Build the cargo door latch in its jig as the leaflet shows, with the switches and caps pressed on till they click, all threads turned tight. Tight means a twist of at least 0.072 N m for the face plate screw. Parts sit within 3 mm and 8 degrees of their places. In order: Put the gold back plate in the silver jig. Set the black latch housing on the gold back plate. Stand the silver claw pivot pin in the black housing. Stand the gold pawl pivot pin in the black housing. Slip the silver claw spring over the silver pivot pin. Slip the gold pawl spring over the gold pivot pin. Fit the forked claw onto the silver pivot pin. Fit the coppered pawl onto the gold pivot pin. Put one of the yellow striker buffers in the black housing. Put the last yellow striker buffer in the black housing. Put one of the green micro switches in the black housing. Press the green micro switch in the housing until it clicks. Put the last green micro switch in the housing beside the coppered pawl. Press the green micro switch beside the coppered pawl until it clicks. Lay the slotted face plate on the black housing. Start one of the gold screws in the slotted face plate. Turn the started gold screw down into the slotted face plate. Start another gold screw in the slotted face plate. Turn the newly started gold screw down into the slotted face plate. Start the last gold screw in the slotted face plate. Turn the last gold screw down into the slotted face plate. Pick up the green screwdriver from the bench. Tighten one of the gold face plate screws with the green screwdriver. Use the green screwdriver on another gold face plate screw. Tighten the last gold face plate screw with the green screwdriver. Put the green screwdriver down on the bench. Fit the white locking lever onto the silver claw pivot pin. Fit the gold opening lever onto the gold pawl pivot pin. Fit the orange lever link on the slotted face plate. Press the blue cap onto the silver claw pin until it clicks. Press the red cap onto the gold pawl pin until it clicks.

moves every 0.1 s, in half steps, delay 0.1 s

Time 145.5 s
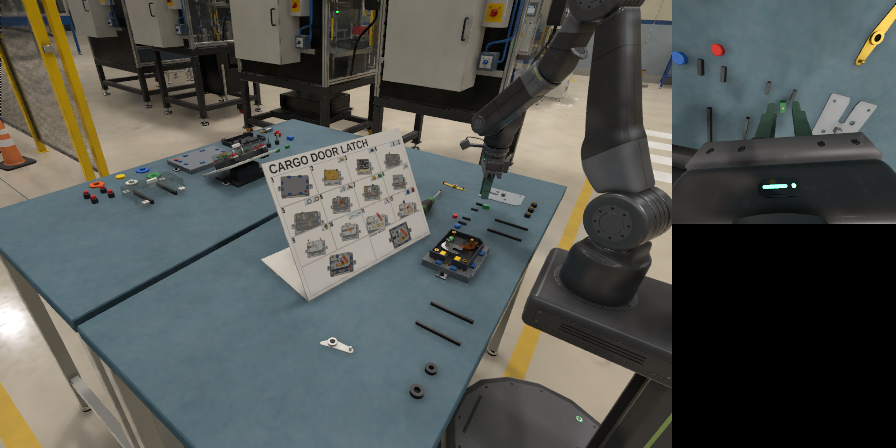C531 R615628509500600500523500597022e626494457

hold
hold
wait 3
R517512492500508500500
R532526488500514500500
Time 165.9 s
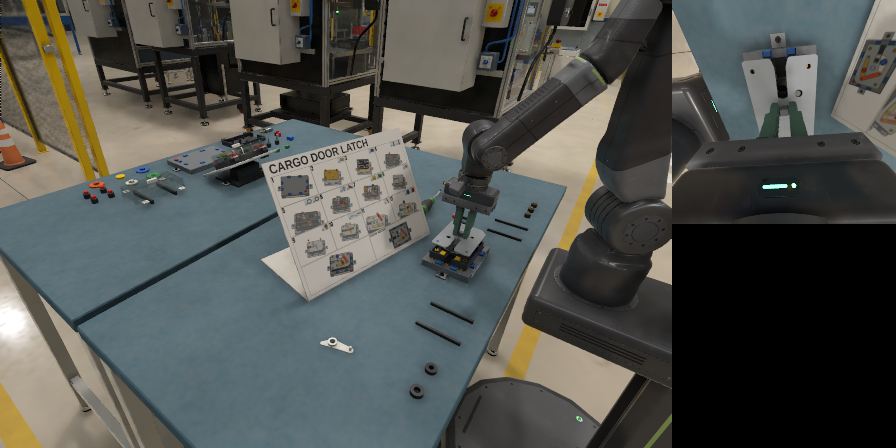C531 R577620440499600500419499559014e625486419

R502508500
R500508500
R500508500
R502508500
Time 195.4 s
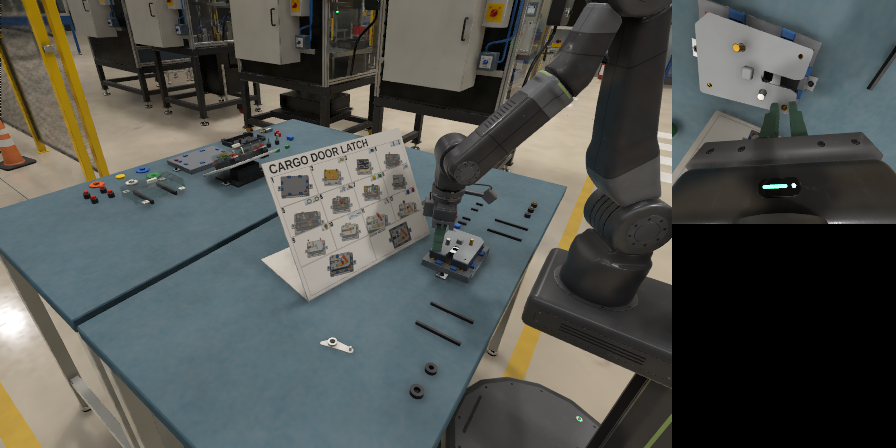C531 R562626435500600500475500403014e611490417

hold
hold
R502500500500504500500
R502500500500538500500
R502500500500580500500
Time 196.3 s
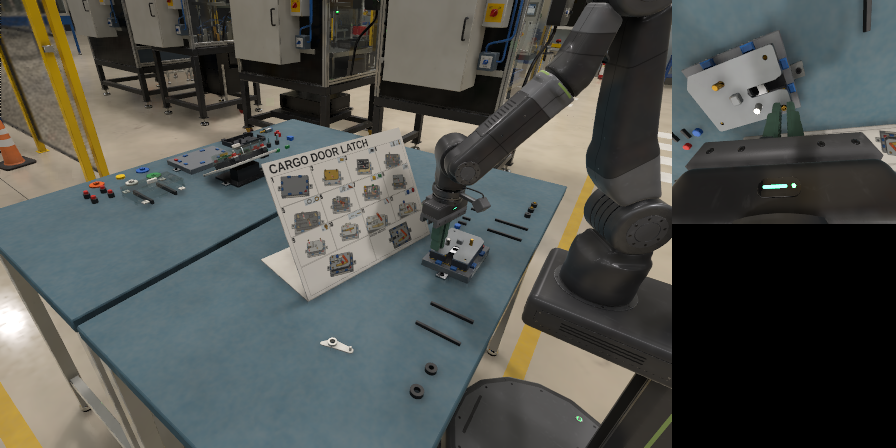C531 R562626435500600500412500452008e611490417

R502502500500608500500
R502502500500608500500
R502502500500608500500
R500502500500610500500
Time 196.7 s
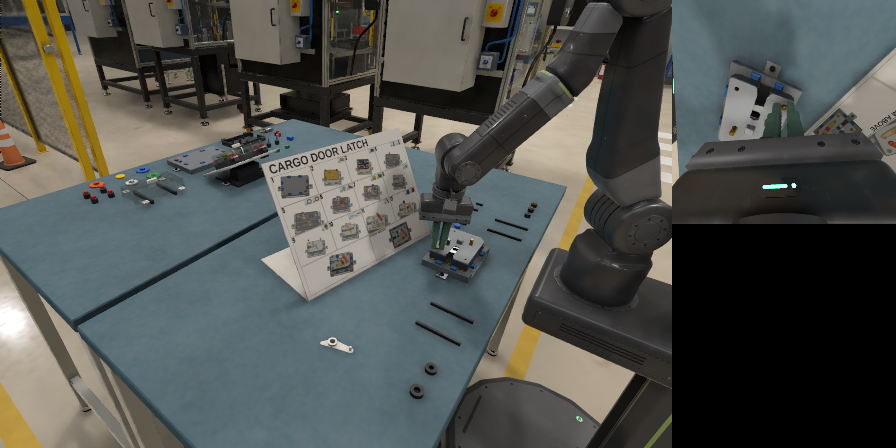C531 R563626435500600500406500533008e611490417

R500502500498610500500
R500502500498608500500
R500502500500608500500
R500502500500608500500
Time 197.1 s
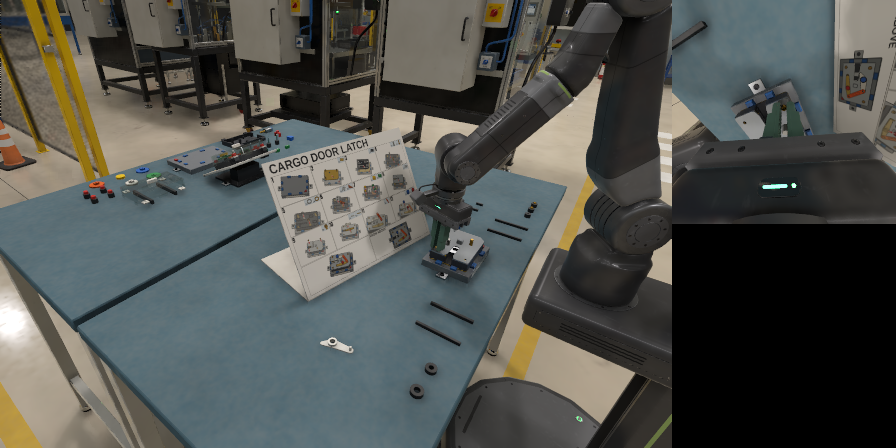C531 R563626435500600500452500587008e611490417

R500502502500610500500
R500502502500610500500
R500502502500608500500
R500502500500608500500
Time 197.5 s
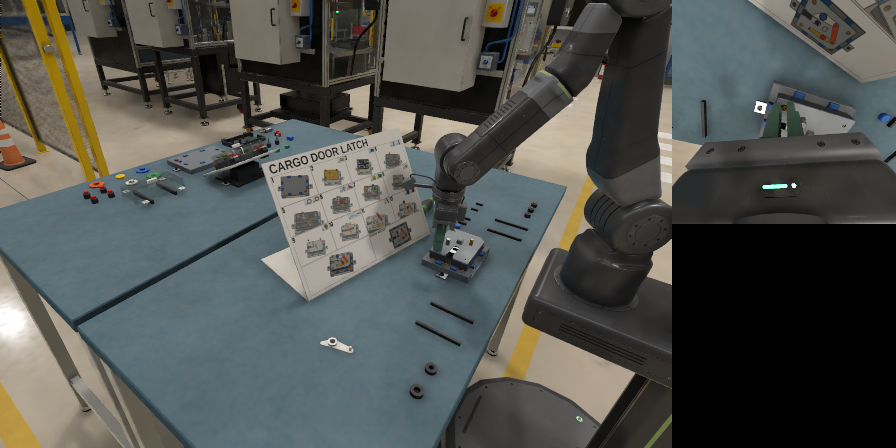C531 R563626435500600500542500591008e610490417

R500502502500610500500
R500502502500610500500
R502502502500608500500
R502502502502608500500
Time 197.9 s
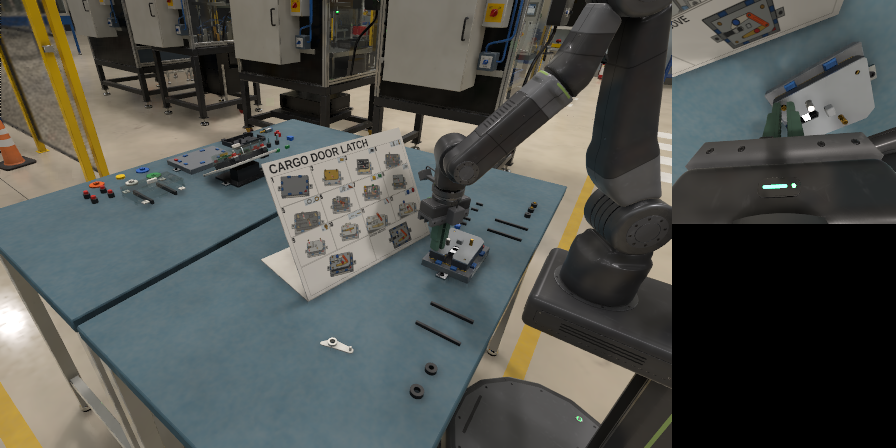C531 R563626435500600500592500540008e610490417

R502502502502608500500
R502502502500608500500
R502502502500610500500
R502502502500610500500
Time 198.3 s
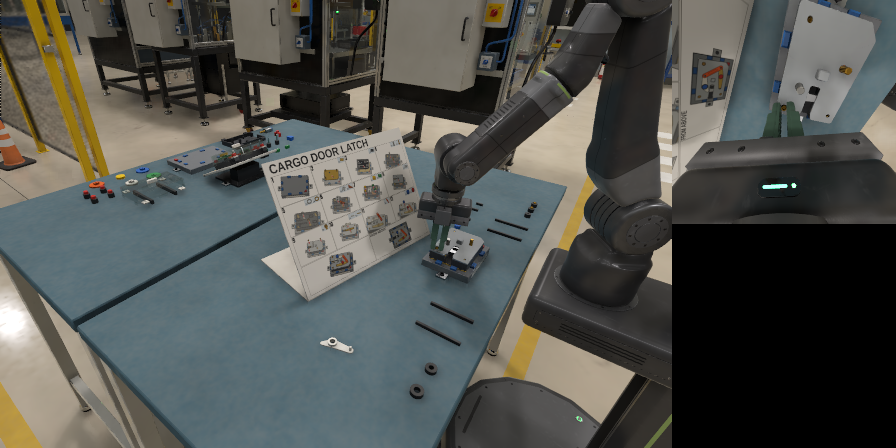C531 R562626435500600500591500459008e610490417

R502502502502608500500
R502500500502606500500
R502500500500572500500
R502500500500528500500
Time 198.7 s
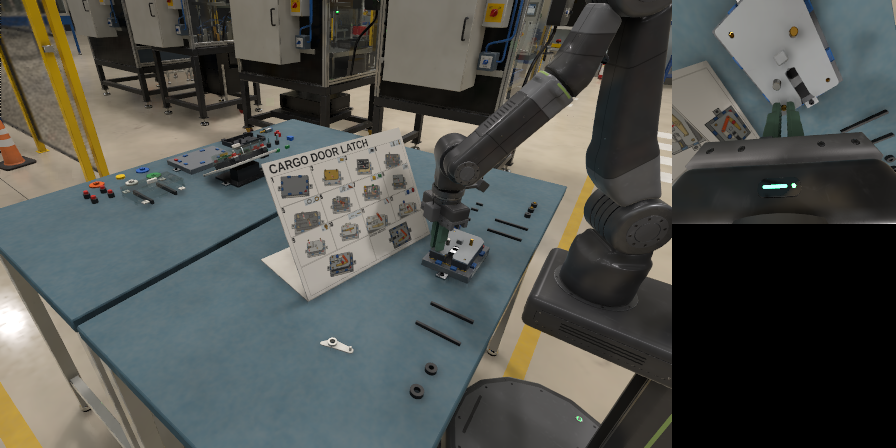C531 R562626435500600500532500405008e610490417

hold
hold
R502500500500500500510
R502500500500500500506
hold
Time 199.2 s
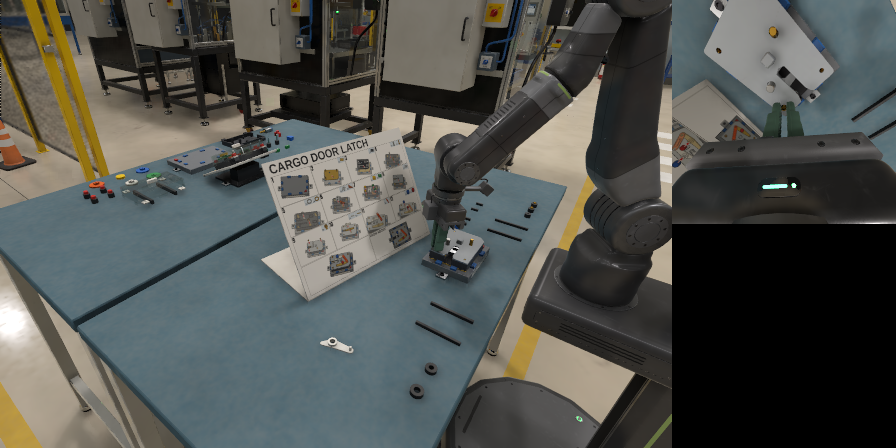C531 R562626435500600500520500402007e610490417

hold
hold
R502500500
R502500500500496500500
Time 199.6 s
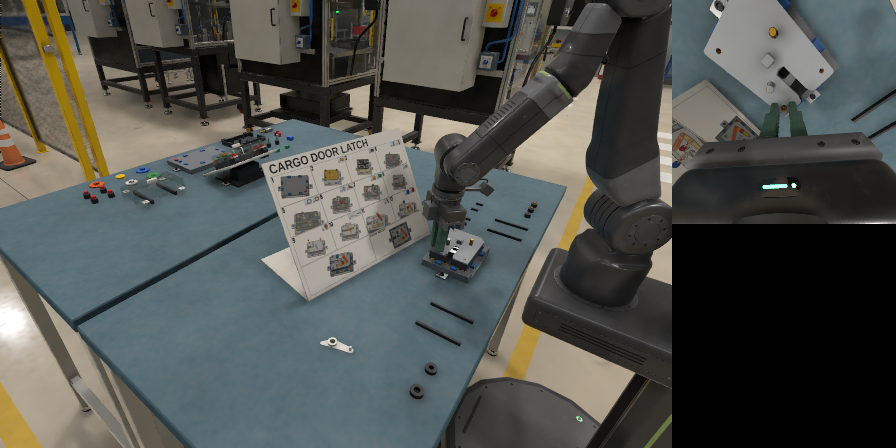C531 R562626435500600500520500402013e610490417

R502498500500462500500
R502498500500420500500
R502498500500396500500
R500498502498392500500
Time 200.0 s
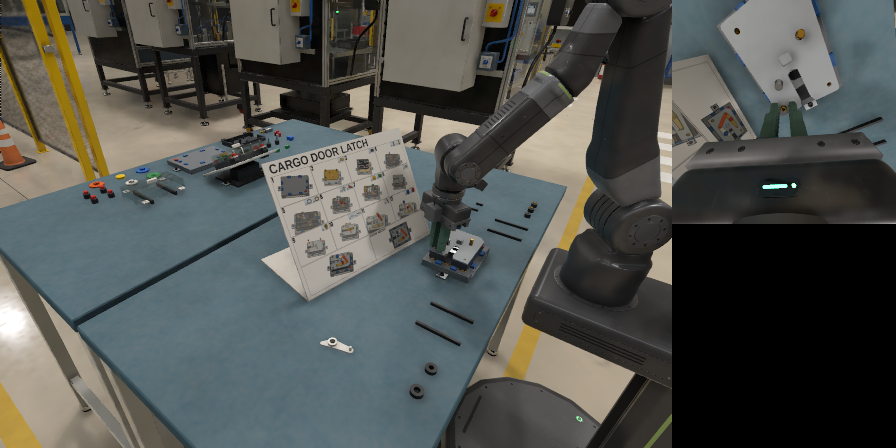C531 R563626435500600500565500424014e610490417

R500498502498392500500
R502500500500392500500
R502500498500390500500
R502500500500390500500
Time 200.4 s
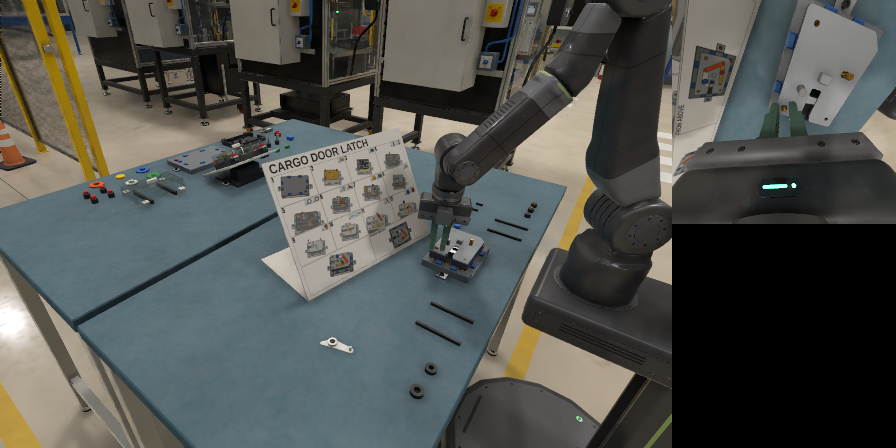C531 R563626435500600500599500487014e610490417

R502500502500392500500
R502500500500392500500
R500498500500390500500
R502498500500390500500
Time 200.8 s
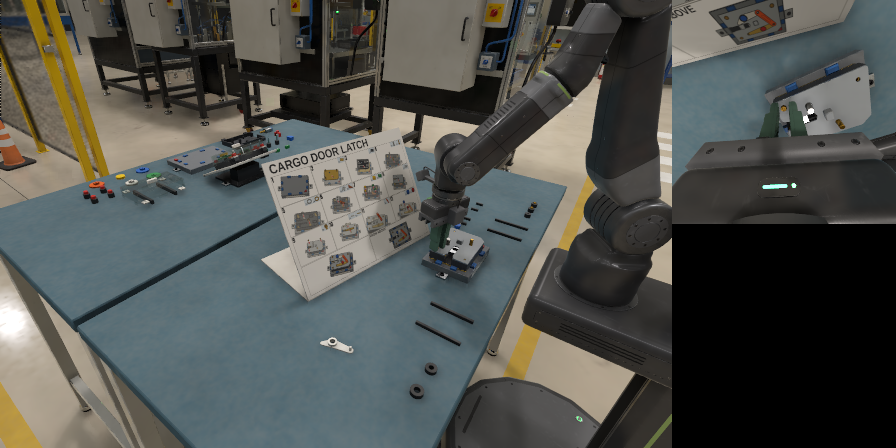C531 R562626435500600500569500572014e610490417

R502500500500392500500
R502500500500392500500
R502498500500392500500
R502498500500392500500
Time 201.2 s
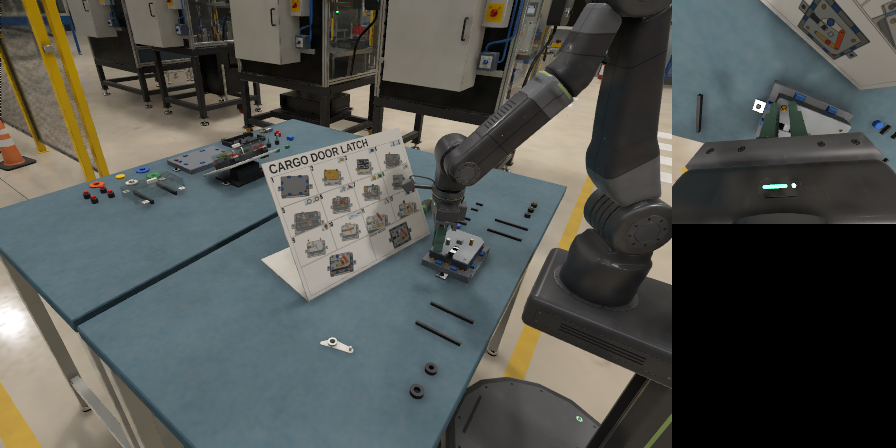C531 R563626435500600500504500600014e610490417

R500500500500390500500
R500500500500390500500
R502500500500392500500
R502498500500392500500
